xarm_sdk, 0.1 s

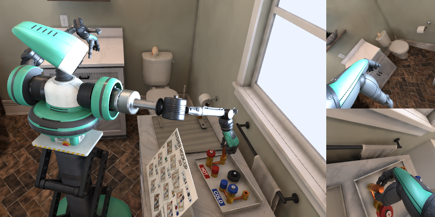R 197 -778 925, 13 27 -95, -44 -85 -30, 20, tips 15 28 124, 24 63 125, 6 63 125, -10 43 56, -22 42 51. L 490 83 1237, 0 0 -100, -100 0 0, 96, tips 15 12 123, 21 -106 124, 4 -106 125, -13 -107 122, -28 -104 102. Base. Camera -918 -646 1884, 81 16 -56, 22 -97 4
right.set_servo_cartesian([196.8, -777.6, 925.4, -162.5, 0.3, -27.2])
right.set_gripper_position(180)
right.move_thumb(14.8, 27.9, 124.1)
right.move_index(23.9, 63.2, 125.0)
right.move_middle(5.7, 63.2, 125.1)
right.move_ring(-10.5, 42.6, 56.0)
right.move_little(-22.1, 41.7, 51.1)
left.set_servo_cartesian([490.1, 82.6, 1236.9, 179.9, -0.1, -89.9])
left.set_gripper_position(850)
left.move_thumb(15.1, 12.0, 123.1)
left.move_index(21.1, -105.7, 124.2)
left.move_middle(4.0, -106.2, 125.3)
left.move_ring(-12.5, -106.9, 121.6)
left.move_little(-28.1, -104.4, 102.2)
base.move(0.0, 0.0, 0.0)

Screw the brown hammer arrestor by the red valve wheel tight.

right.set_servo_cartesian([195.1, -777.1, 925.1, -162.5, 0.3, -54.7])
right.set_gripper_position(50)
right.move_thumb(16.4, 41.3, 120.6)
right.move_index(22.6, 56.7, 123.1)
right.move_middle(5.6, 55.1, 122.6)
right.move_ring(-10.7, 42.8, 55.6)
right.move_little(-21.7, 41.7, 51.2)
left.set_servo_cartesian([489.5, 82.6, 1237.2, 179.9, -0.1, -90.0])
